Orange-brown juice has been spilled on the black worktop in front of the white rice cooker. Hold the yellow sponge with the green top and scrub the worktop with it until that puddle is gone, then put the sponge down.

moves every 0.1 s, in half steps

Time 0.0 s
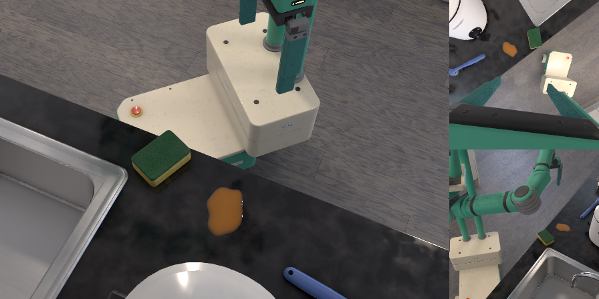C560 R516653380500600500464500593128e422602392

hold
R492508500500498500500
R480522496500496500493
R466538494500492500500
R453554490500488500495
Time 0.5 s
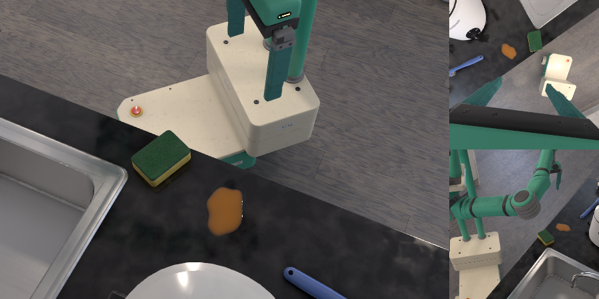C560 R510659379500600500459500591116e417605391

R443566489500486500500
R438570490500484500495
R438572490500484500500
R439572488500484500496
R439572488500484500500
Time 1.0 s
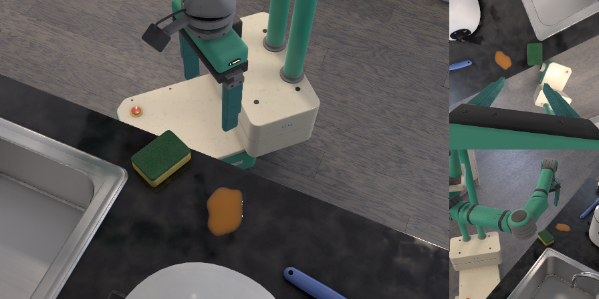C560 R494679375500600500446501584107e400618392

R436572489500484500495
R436570489500484500500
R439572488500484500497
R443572489502486501500
R447568490502486501500
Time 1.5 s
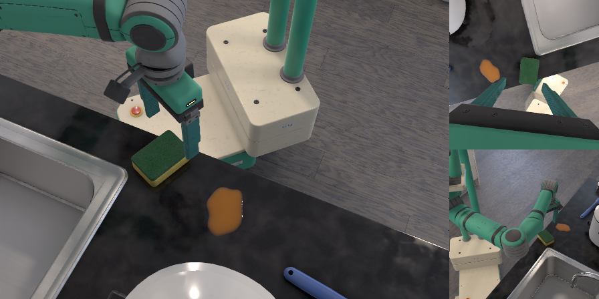C560 R477699372500600501434500575099e385631397

R458556493499488502500e466540517
R470540495498492501500
R484522497500494500500
R492508498500498500500
hold
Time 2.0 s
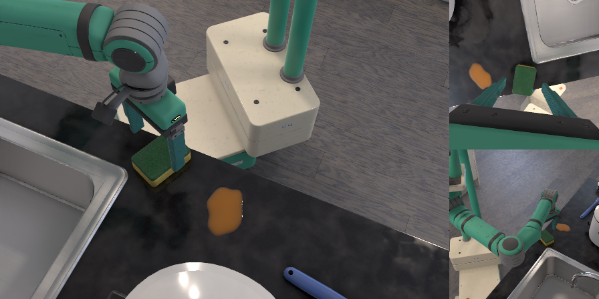C560 R472707371500600500430500571099e379638400

hold
R502512501500500500496
R501526502500502500491
R501538502
R504544501500502500500
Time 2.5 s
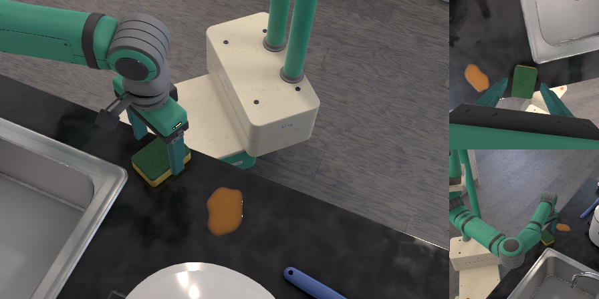C560 R472713371500600500430500572090e379640400

R504538501500502500500
R502528501500502500500
R499514502500502500500
R500504500500502500497
R500500500500500500497
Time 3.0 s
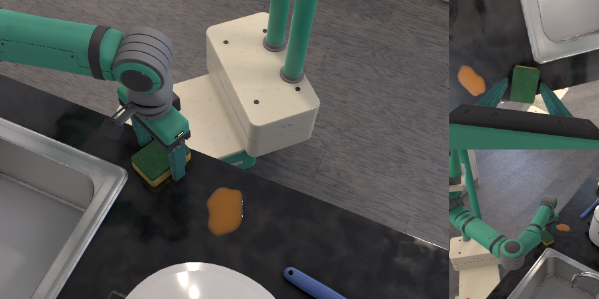C560 R472718372500600500432500573087e380644399

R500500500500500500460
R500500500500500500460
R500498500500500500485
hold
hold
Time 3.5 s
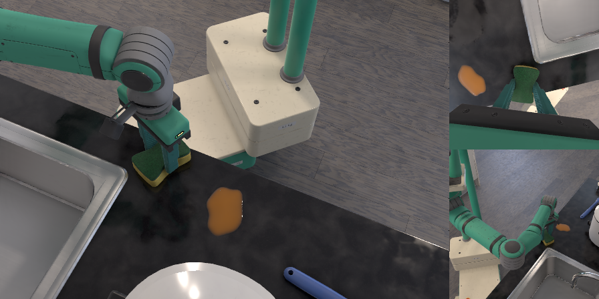C560 R473718372500600500432500573047e380644399

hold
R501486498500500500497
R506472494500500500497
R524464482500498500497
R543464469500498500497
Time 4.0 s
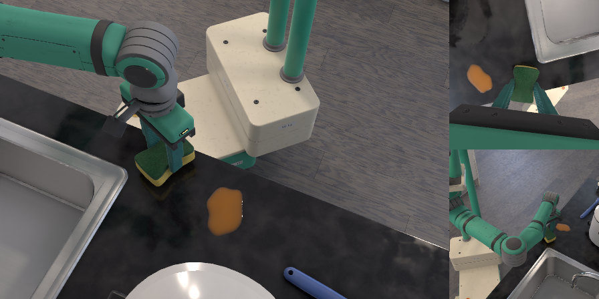C560 R476712369500600500431500572054e382641398

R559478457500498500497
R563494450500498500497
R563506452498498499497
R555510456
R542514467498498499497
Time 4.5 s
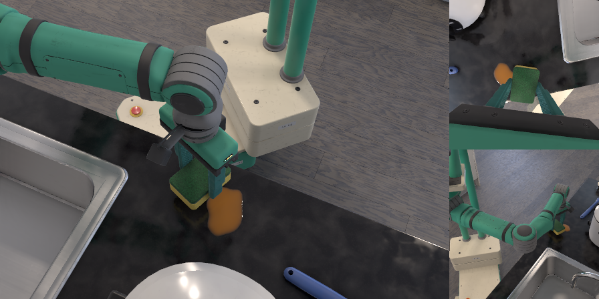C560 R492712356500600500430500571064e400639390

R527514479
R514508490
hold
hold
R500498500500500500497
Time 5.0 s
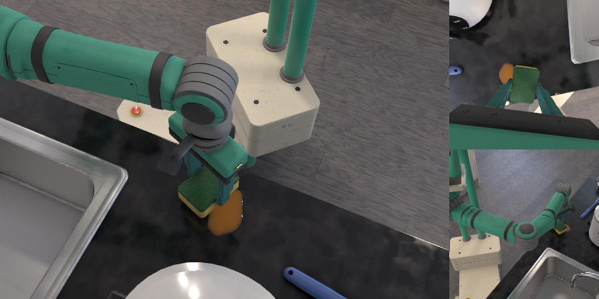C560 R495713355500600500430500571061e404640389

R500502500500500500490
R500514500500500500490
R499524502500500500490
R500518500500500500490
R500506500
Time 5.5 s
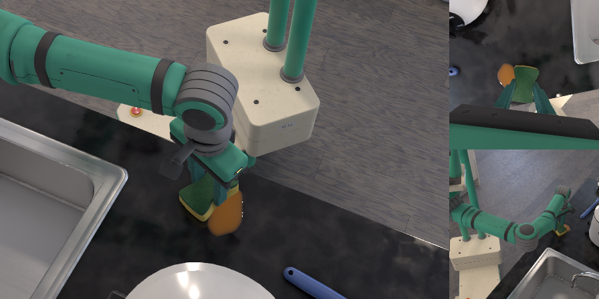C560 R495717355500600500430500571045e404642389

hold
hold
R500506500
R502512499
R522514496
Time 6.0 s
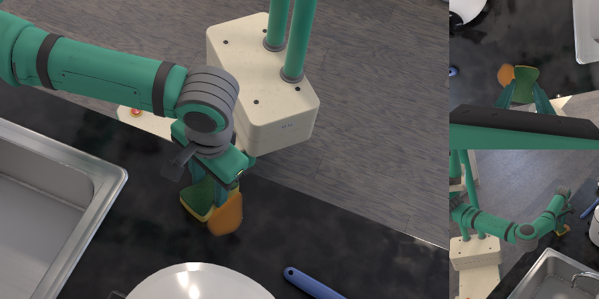C560 R496718354500600500430500571045e405643389

R546512487e545516489
R563510465
R567506445
R546504437
R519504443
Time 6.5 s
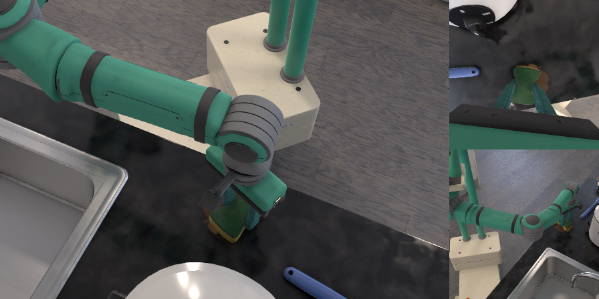C560 R509719343499600501430499571045e422644385

R482504469
R456504499
R436504531
R435504555
R454504563
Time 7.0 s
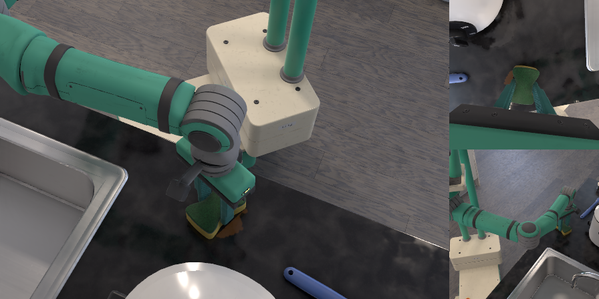C560 R497719348501600499430501571045e409644387

R481504557
R515504532
R541504502
R562504469
R565504445
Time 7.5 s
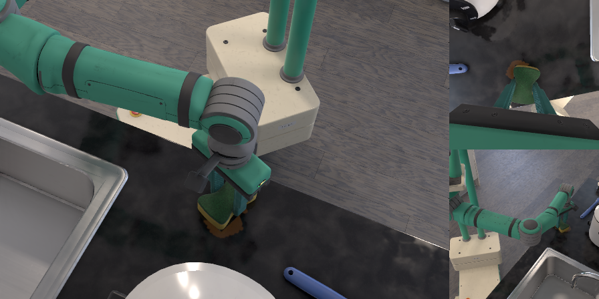C560 R505719349499600501429499571045e414644386

R544504438
R519504445
R483504468
R454504499
R438504531e425508513
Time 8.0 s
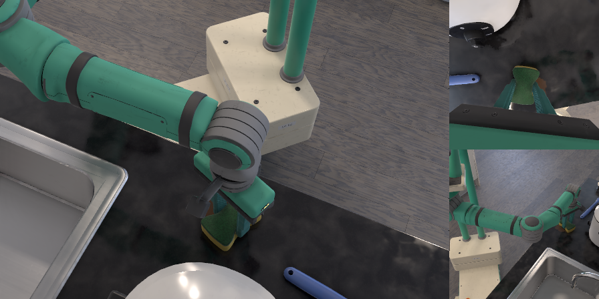C560 R503719342500600499430501571045e418643386

R437504556e419510517
R454504563
R474500559
R478480545
R469462534502502501500
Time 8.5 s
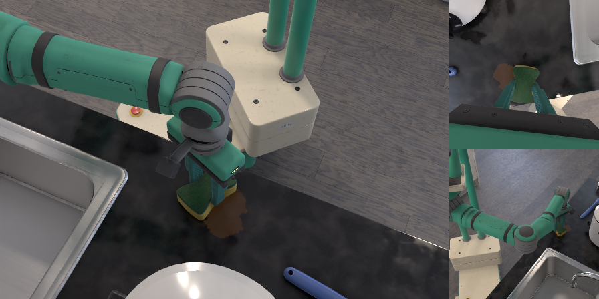C560 R493716356500600499430501571045e403643389

R455460538
R442470547502502501500
R446480540
R462490528502502501500
R483496516
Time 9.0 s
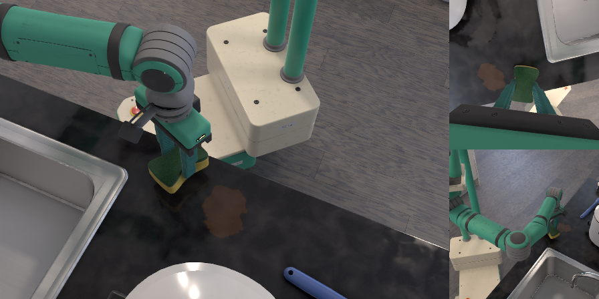C560 R481710365500600499431501573045e388639395

R494498505502500501500
R502500501
R504500501
R498500499
R496500501
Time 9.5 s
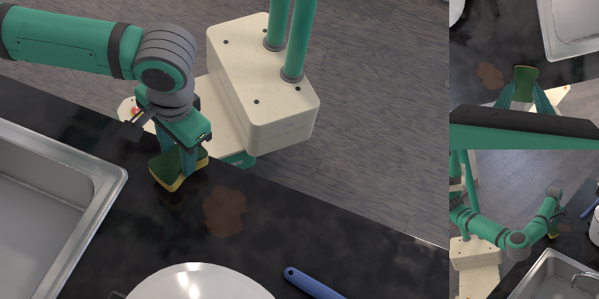C560 R481710366500600500431500572045e389639395

R486502504
R474506509
R467518511
R471530512
R483532507500502500500
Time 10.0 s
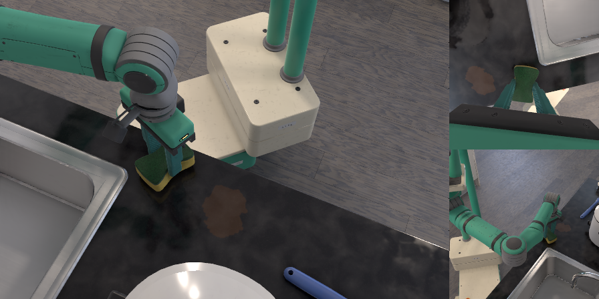C560 R474715368500600500431500573045e382641398

R493526502
R498516501
hold
hold
hold
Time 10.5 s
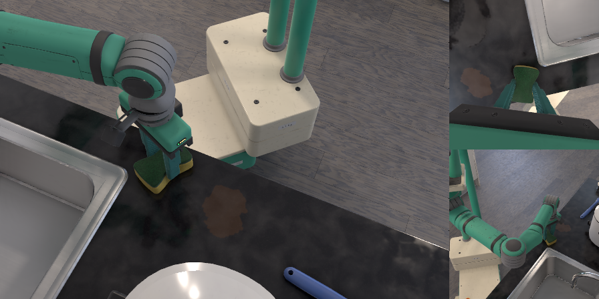C560 R474718368500600500432500573045e381643398

R500500500500500500540
R500500500500500500540
R500500500500500500532
hold
R500486500
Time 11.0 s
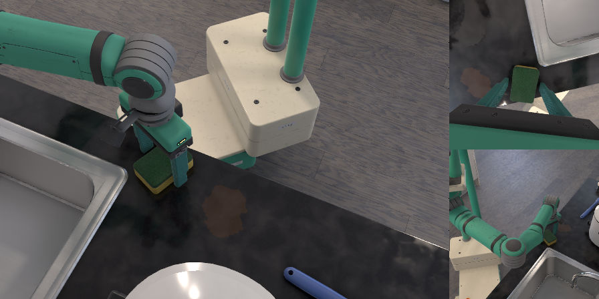C560 R474718368500600500432500573086e381643398

R500462500e501486498
R499438504
R496418511
R492412525
R487418542
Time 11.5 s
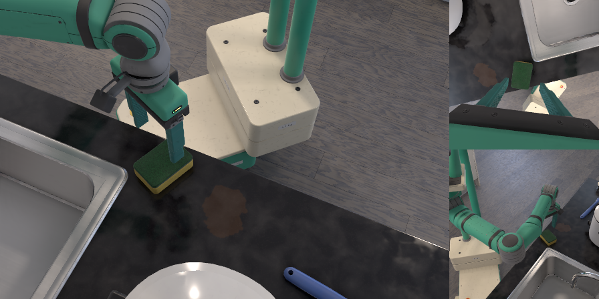C560 R473698372500600499432501573086e380634399

R484434545
R489454536
R494472521
hold
R499498502
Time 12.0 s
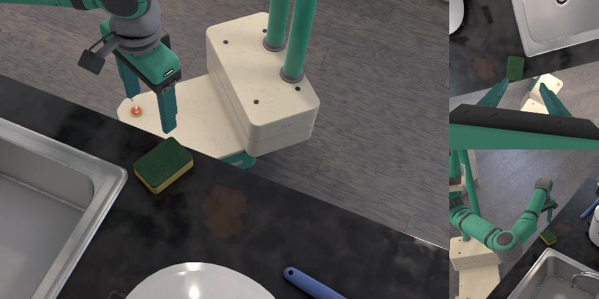C560 R470689379500600500432500573086e376627402

hold
hold
R500500500
hold
hold
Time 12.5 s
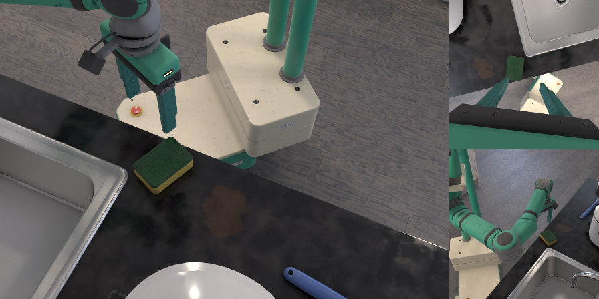C560 R470689379500600500432500573086e376627402

hold
hold
hold
hold
hold
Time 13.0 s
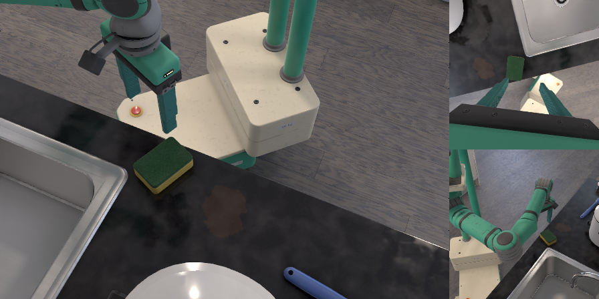C560 R470689379500600500432500573086e376627402

hold
R500500500
hold
hold
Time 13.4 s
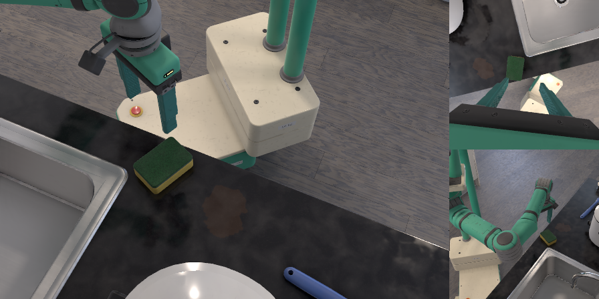C560 R470689379500600500432500573086e376627402

hold
hold
hold
hold
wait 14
R499500502
done
